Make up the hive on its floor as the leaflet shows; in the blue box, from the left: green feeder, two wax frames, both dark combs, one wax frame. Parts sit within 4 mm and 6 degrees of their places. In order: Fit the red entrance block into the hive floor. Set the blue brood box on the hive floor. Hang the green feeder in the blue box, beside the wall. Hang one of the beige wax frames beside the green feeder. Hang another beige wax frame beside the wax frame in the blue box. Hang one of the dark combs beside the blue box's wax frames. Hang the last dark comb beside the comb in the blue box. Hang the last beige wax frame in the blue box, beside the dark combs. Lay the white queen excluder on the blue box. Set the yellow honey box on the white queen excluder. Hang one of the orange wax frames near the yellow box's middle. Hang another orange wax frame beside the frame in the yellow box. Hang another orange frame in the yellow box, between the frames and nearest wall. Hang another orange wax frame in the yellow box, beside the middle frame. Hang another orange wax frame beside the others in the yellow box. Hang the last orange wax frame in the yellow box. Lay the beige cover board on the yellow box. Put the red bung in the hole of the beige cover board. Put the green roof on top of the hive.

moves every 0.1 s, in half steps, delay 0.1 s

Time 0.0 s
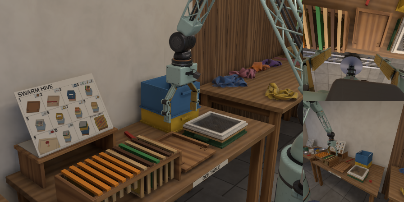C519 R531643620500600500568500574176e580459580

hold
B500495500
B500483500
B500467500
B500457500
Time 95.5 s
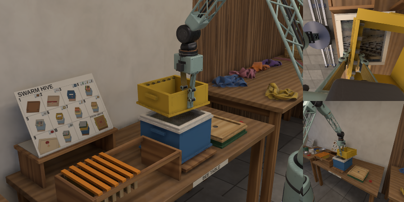C519 R543641656502600502436500577019e601472597

R516502448499484502500
R510504467499490502500
R503502486
hold
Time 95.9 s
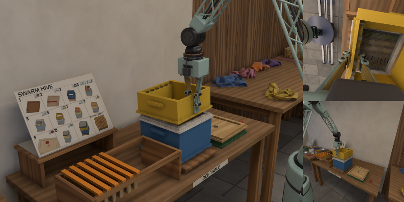C519 R547642644503600500426502567019e603469591

hold
R500496500507500508500
hold
hold
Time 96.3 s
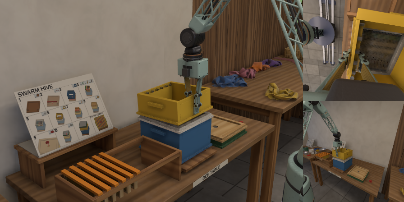C519 R547643643504600500426503568019e603469591

R497500501
R498508499504498502500
R498514499
R498514499
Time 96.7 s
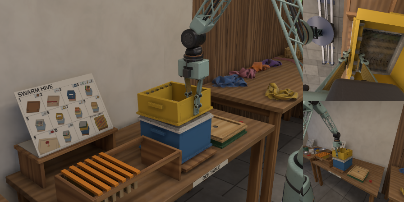C519 R547644643503600500426502567019e602470592

R502506501
R509500500
R511496501
R508498502504502505500
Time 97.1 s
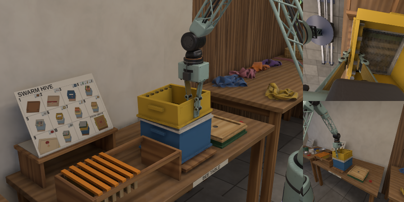C519 R547646643503600501426502567019e601470593

R506500501503502506500
R505504503503500508500
R502504501503500508500
R499504502
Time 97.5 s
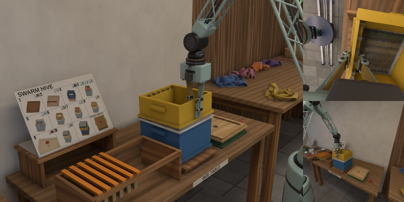C519 R549647643502600500426501567019e602470594

hold
R498498499
hold
hold
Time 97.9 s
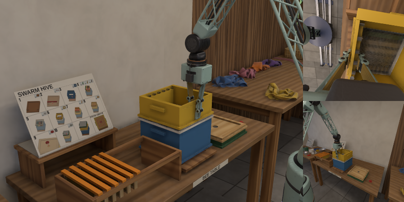C519 R549649643500600501426499568019e602470594

R500496500
hold
R500502500498500499512
hold
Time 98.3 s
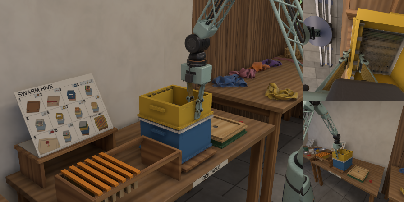C519 R549649643500600501426499568019e602471594

hold
hold
R501498498
R501482498
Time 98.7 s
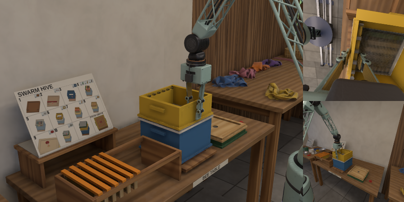C519 R549649644500600500426500568032e601471595

R501460498
R500430500
R500410500
R495394497500504500500
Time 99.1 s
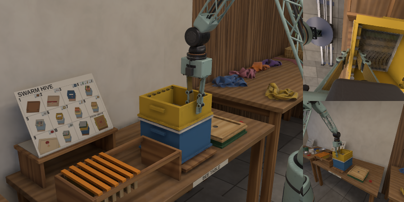C519 R549639643500600500426499568032e606468590

R487396491498508499500
R465420472498520499500
R444448452498532499493
R426476439499538497500
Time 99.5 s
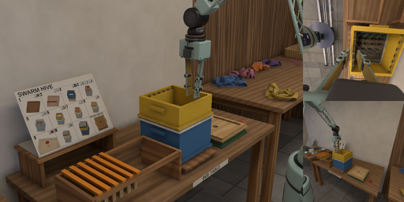C519 R544620640499600501433499575032e615462580

R418492432498540499500
R414508428497540501500
R412516427497540501500
R412520427496538503500
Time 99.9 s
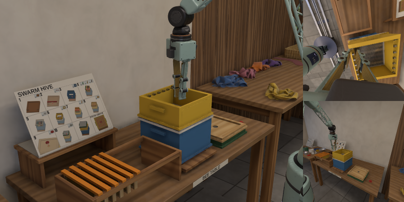C519 R528618625501600502457499590025e609463574

R412526427496538503500
R414526428498540504500
R414532428498540504500
R416534431497540505500
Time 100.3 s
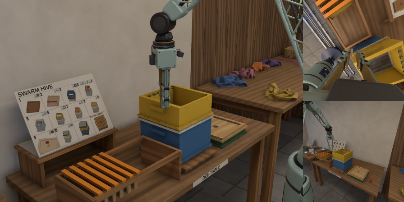C519 R510623611502600502484498599025e596467571

R418538432495540504500
R420542433495540504500
R420546433498538504500
R423552435498538504500
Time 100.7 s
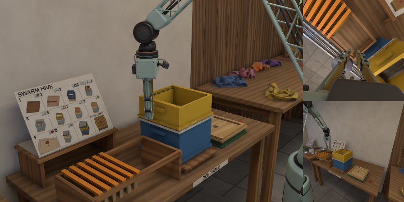C519 R494631597502600501513499599025e582472568

R424556438498540504500
R430564440497540505500
R431568441497540505500
R436576446498538504500
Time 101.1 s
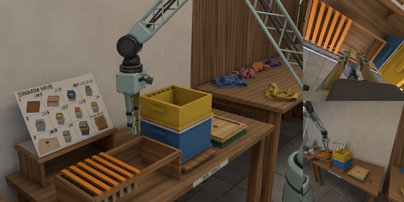C519 R479642584502600501540499592025e567481564

R438580450500538504500
R450576458500532504500
R460564465499526506500
R473548479497520505500
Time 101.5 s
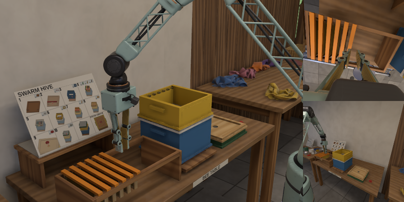C519 R467657575502600501561498579025e552491560

R485534485498512504500
R492516494498506504500
hold
R500502500499500502500
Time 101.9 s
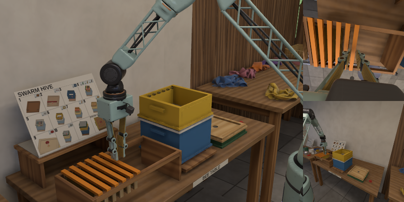C519 R464663572501600500568499574025e547496559

hold
R500502500
hold
R500506500
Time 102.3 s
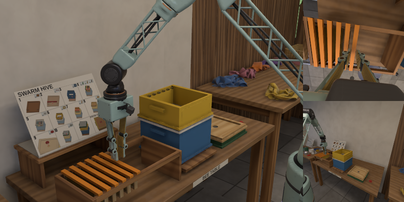C519 R464663572500600500568500574025e547496560

R500520500
R500530500
R500528500
R500518500
